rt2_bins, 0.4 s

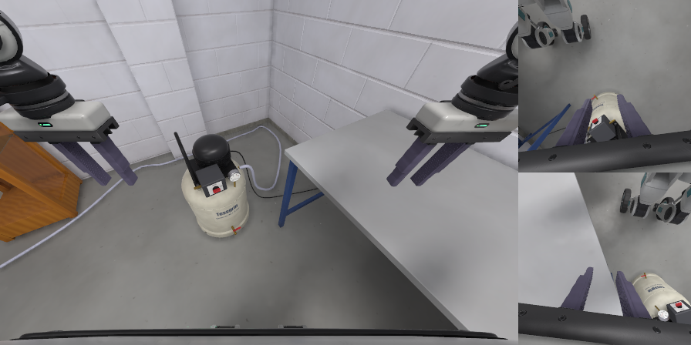R 394 -326 1031, 0 0 -100, -3 100 1, 45. L 396 315 1031, 0 0 -100, -1 100 0, 50. Base. Head 0 48. Camera 149 0 1326, 67 0 -74, 0 -100 0

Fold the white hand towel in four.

0 128 128 128 128 128 128 165 128 128 128 128 128 128 156 171 122 77 128 128
